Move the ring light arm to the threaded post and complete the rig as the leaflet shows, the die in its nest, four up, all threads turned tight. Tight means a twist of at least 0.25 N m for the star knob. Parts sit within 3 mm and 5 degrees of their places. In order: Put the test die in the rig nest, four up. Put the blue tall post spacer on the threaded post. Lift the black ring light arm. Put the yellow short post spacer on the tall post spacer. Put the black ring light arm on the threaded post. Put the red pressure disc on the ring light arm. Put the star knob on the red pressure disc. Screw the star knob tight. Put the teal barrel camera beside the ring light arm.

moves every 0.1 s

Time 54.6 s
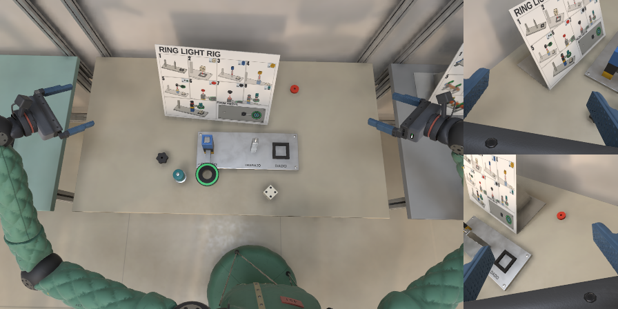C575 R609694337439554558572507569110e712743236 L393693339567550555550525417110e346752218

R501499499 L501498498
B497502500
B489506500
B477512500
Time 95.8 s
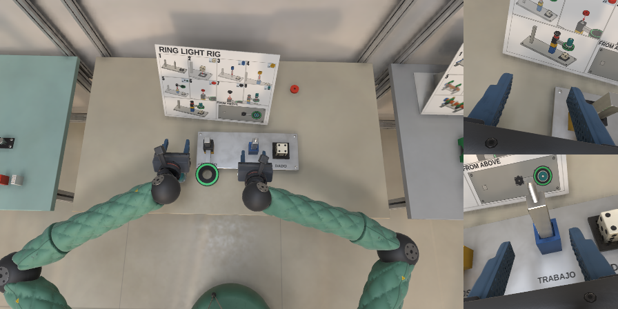C575 R517748318502563578600500497062e631742233 L451739326503555583600500497062e342726218

R443498501e449503527 L448512506
R443499501e447502525 L451511506
R444499501 L460508504
R448498500 L472505502
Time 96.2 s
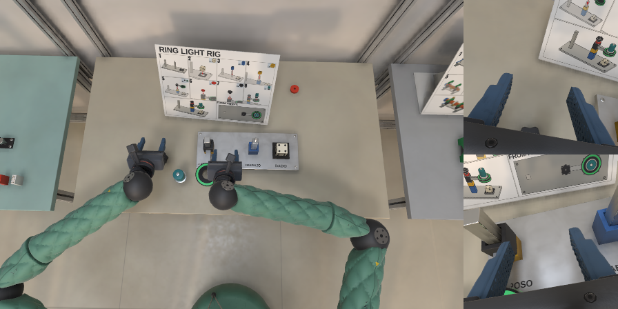C575 R493748319502563578600499497062e610741244 L430744329503555583600500497062e331727205

R459498500 L487502501
R471498500
R485498500
hold
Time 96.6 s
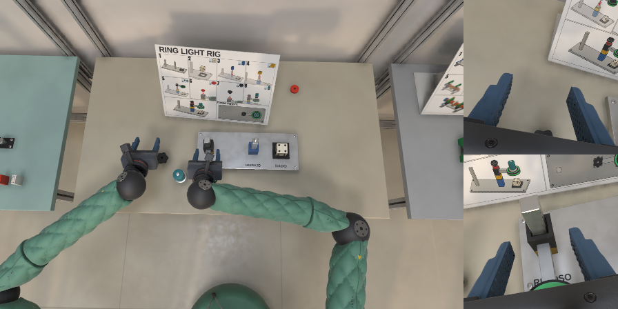C575 R479748320502563578600499497062e597741248 L427745330503555583600500497062e330727203

hold
hold
hold
hold
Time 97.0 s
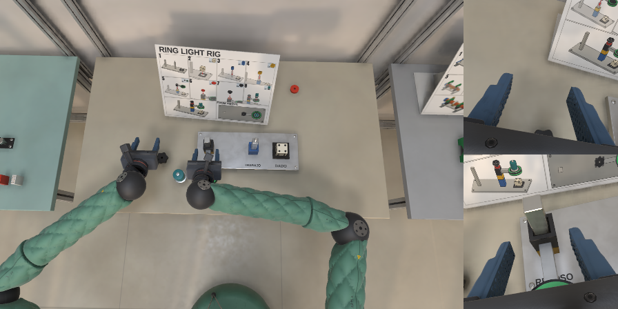C575 R479748320502563578600500498062e597741248 L427745329503555583600500497062e329727202

L503498499
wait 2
L501498499
hold
R501499499
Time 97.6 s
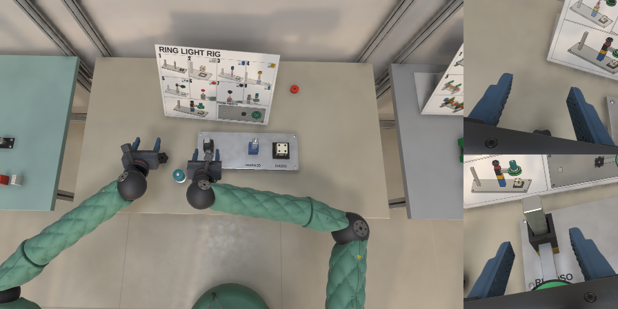C575 R479748320502563578600500498062e597741248 L427745330503555583600500497062e330727203

R501505505
R501513512
R501518517
R501519518
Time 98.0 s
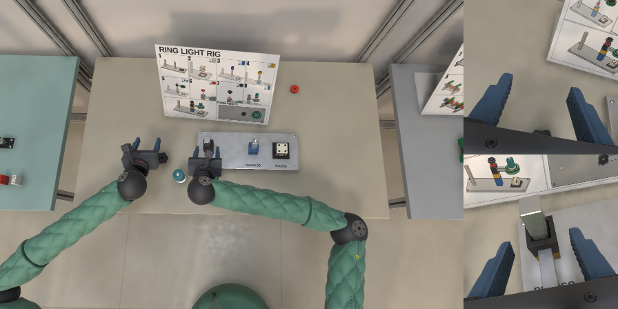C575 R479753324502563578600500497062e597743248 L427745330503555583600500497062e330727203

R502517518
R501514515
R501507509500500501500
hold
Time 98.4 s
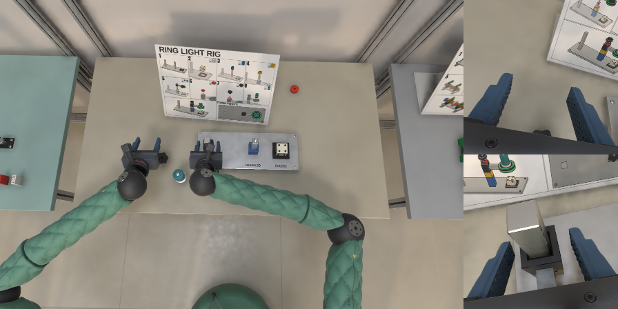C575 R479760331502563578600500497062e596746247 L427745330503555583600500497062e330727203

hold
R500498498500500500460
R500498499500500500460
R501498499500500500460
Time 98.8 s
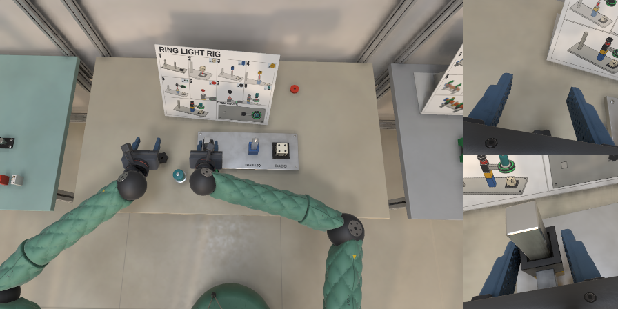C575 R479760331502563578600500497036e596746247 L427745330503555583600500497062e330727203

R501498499500500500464
R501497499
R501489499
R501477499
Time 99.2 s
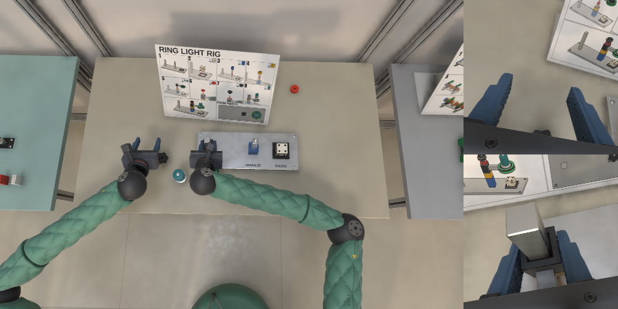C575 R479759331502563577600500497036e596746248 L427745330503555583600500497062e330727203

R500464499e495481505
R500454499
R501450499
R502449499
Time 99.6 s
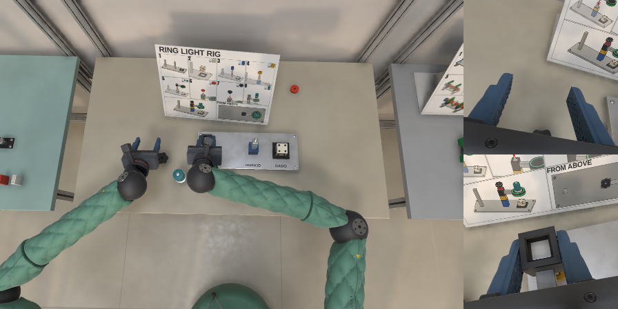C575 R479742331502563578600500497036e595736250 L427745330503555583600500497062e330727203

R513456499500496500500 L508497497
R527460499500492500500 L518496495
R542470499500489500500 L533494493
R550475499500486500500 L544492491
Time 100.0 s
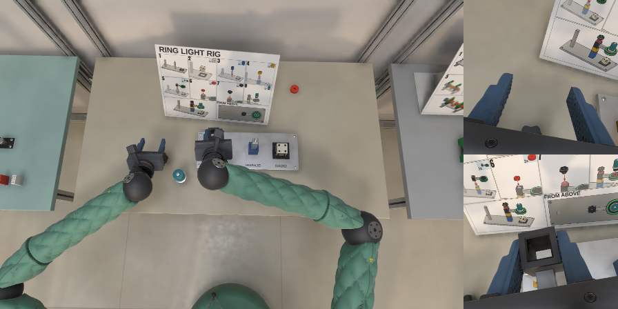C575 R488726331495563578600500507036e605729247 L434744328503555583600499497062e333727207

R553480499500485500500 L550491489
R552481499500485501500 L551491487
R551481499499485501500 L551493487
R551481498499484500500 L551495488e532500533
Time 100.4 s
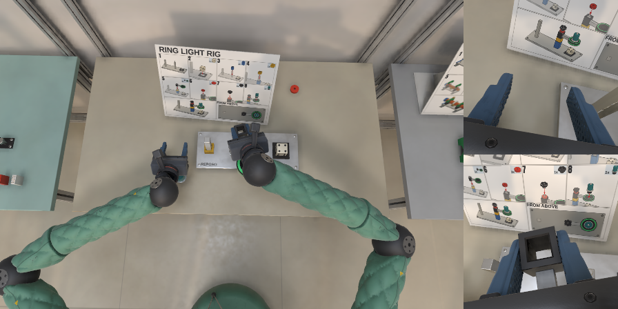C575 R510719331478563574596500528036e627729237 L454741323503555583600500497062e343728219

R552481498500484500500e543498473 L548505489e532504531
R552481498500485500500 L544517490
R553480498500485500500 L537531491
R551482498500485500500 L528536493
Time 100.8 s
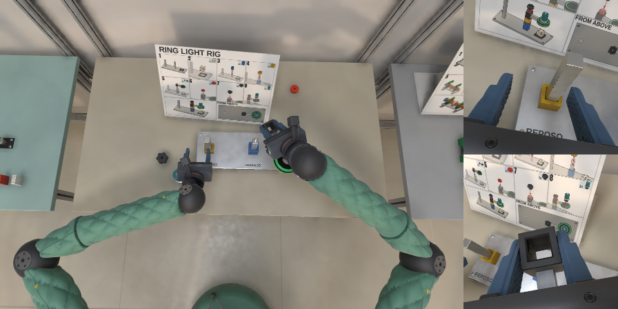C575 R531712330462563568587500549036e645728225 L473748319503555583600500497062e354731229

R551482498500485500500 L519535494
R549482497500486500500 L514525496
R540484498500488500500 L507513497
R530487498500491500500
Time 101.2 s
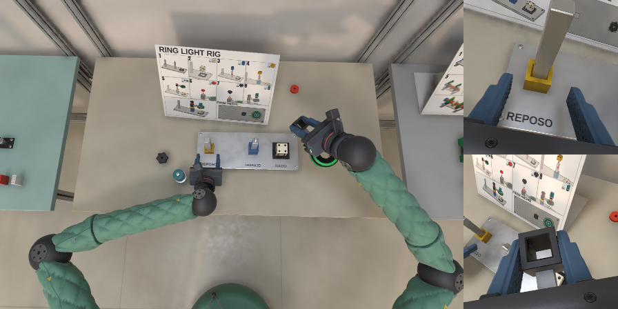C575 R552705330449563559576500565036e656728215 L480760318503555583600500497062e359737231

R516493498
hold
R499498499499499499500
hold
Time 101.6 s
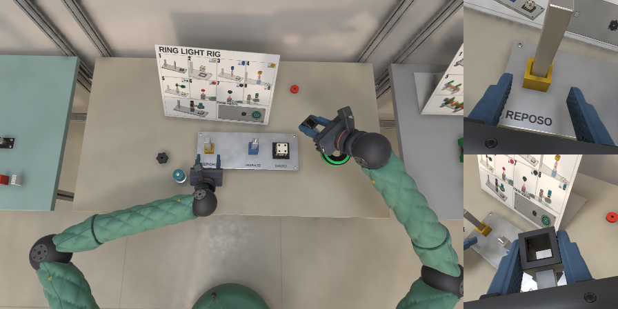C575 R556704329446563556573500569036e658728214 L480760318503555583600500497062e359738231

R499498499
hold
hold
R498498499
R497498499 L498498499
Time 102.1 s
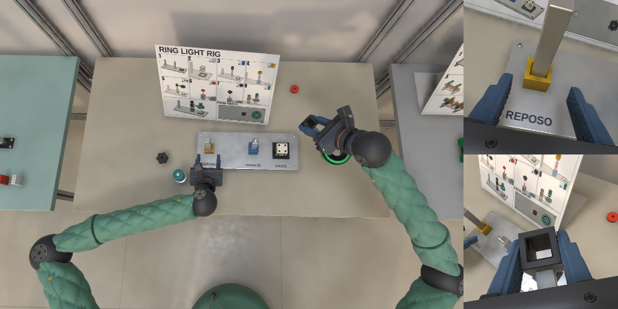C575 R556704330446563556572500569036e658728214 L480760318503555583600500497062e359737231

R497498498 L497499499
R498498498
hold
hold
L500506507
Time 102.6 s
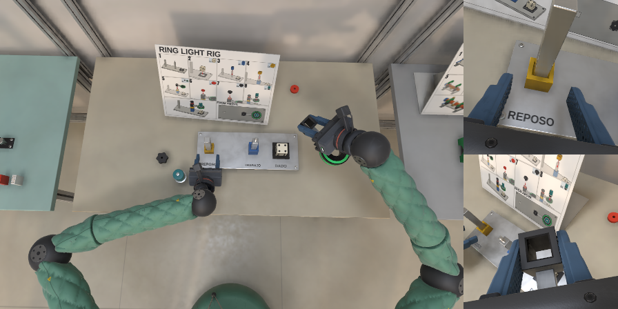C575 R555704329446563556572500569036e658728214 L479760318503555583600500497062e358737231

L500513515501500500500
L500517520
L499516520
L500514519
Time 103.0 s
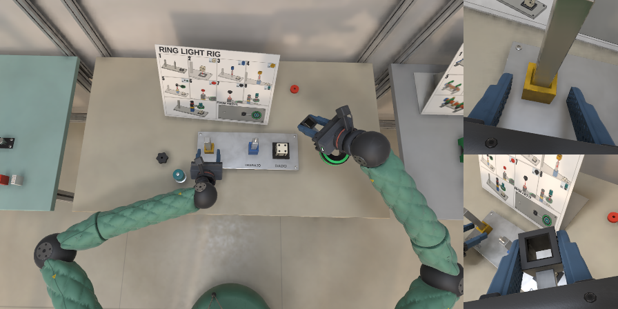C575 R555704330446563556572500569036e658728214 L479767326503555584600500497062e361741232

L500510516
L500505509
hold
hold
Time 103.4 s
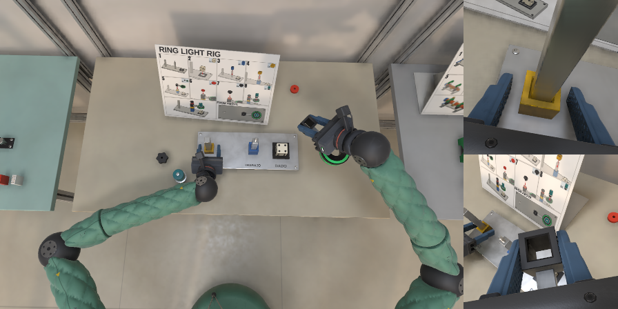C575 R555704329446563556572500569036e658728214 L479770330503555584600500497062e362742233

L499498499500500500460
L499498499500500500460
L499499499500500500460
L499499499500500500460
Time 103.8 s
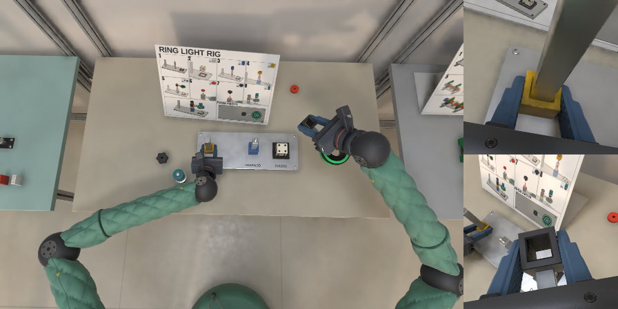C575 R555704329446563556572500569036e658728214 L479770330503555584600500497035e362742233

L499499499500500500490
L499499499500500500490
L499497499500500500490
L500489499
L500477499
L500465499
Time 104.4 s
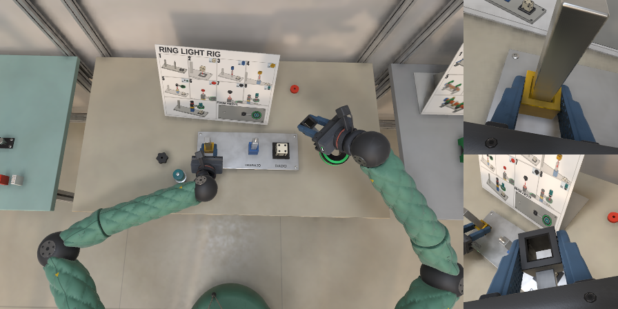C575 R555704330446563556572500569036e658728214 L479767330503555583600500497035e362740234

L499457499
L499454499
L499453499
L500454499
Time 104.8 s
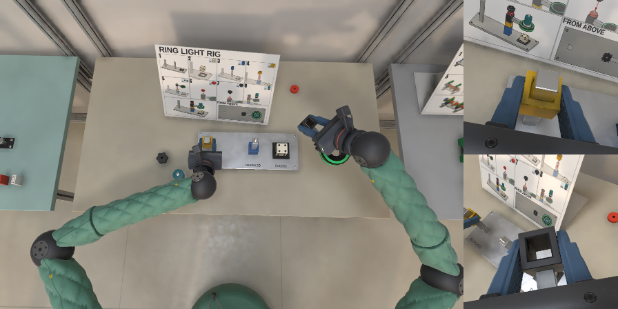C575 R555704329446563556572500569036e658728214 L479748330503555584600500497035e362732235

L502455499e507479507
L514461499
L529469498
L541481498
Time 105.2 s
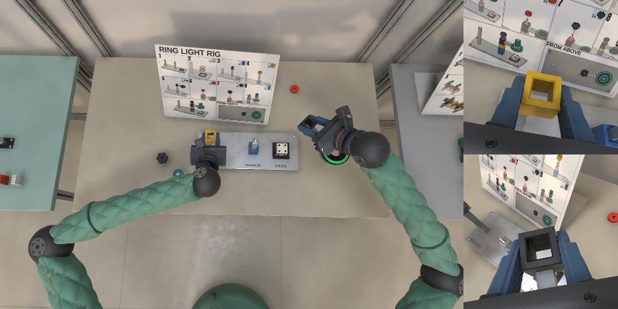C575 R555704329446563556572500569036e658728214 L483733330503555583600500497035e368723239

L548487498
L550492498
L549492498
L548492497
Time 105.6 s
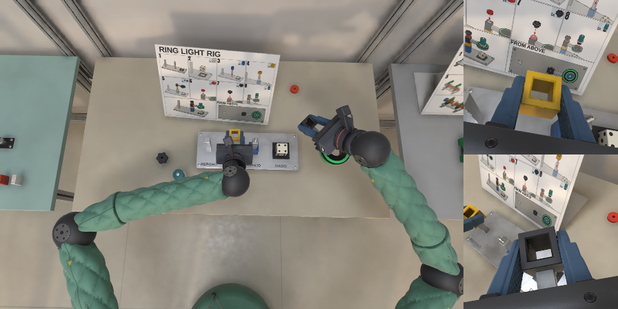C575 R555704330446563556572501569036e658728214 L506729330502555583600500497035e385721249

L546494497
L534500498
L521505498
L509504499
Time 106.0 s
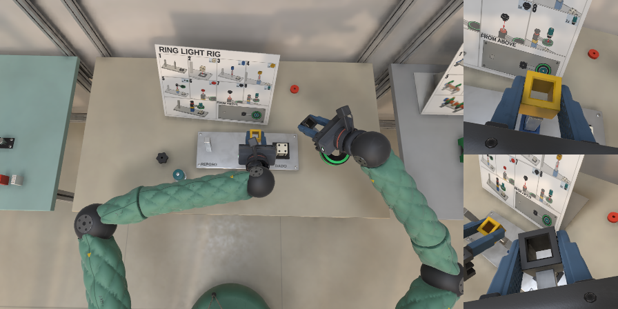C575 R555704330446563556572500569036e657728214 L521729329502555583600500497035e399720254

hold
hold
hold
L499505498502500500500
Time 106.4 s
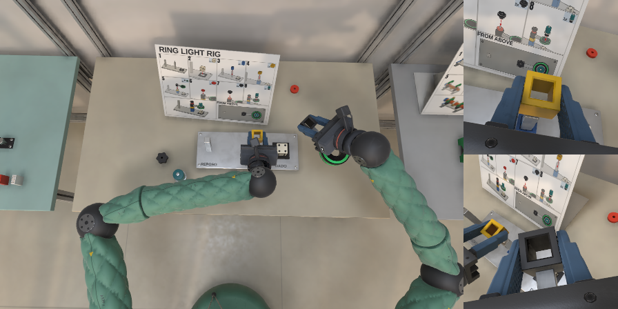C575 R555704329446563556572500569036e657728214 L522729329503555584600500497035e400721254

L499511497
L499515498502500500500
L499513499
L499514499
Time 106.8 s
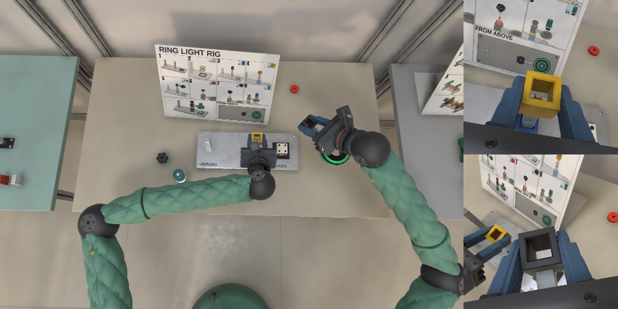C575 R555704330446563556572500569036e657728214 L522735329502553585600500497035e399724254

L499513499
L499515499
L499518498
L499524498
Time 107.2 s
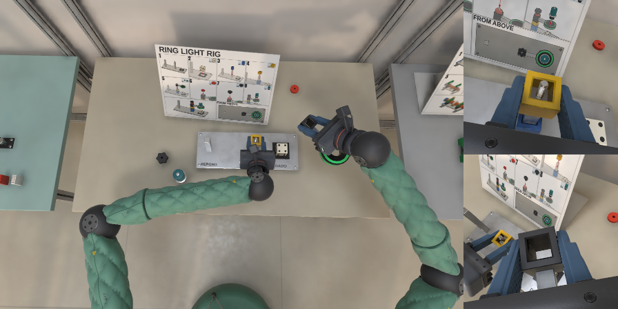C575 R555704329446563556572500569036e657728214 L522742329502553585600500497035e399728253

L499528498
L499526498
L499520498
L499514498
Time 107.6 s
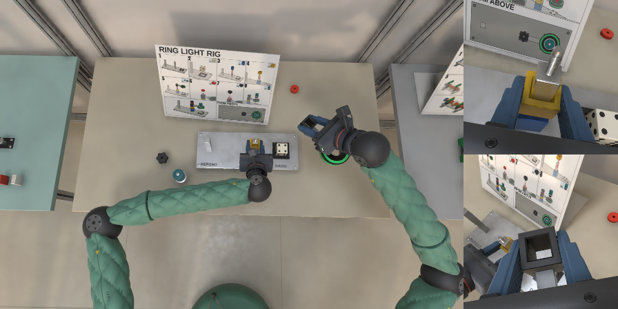C575 R555704330446563556572500569036e658728214 L522753329502553585600500497035e398734253

L499509498500500500526
L499504498
hold
hold
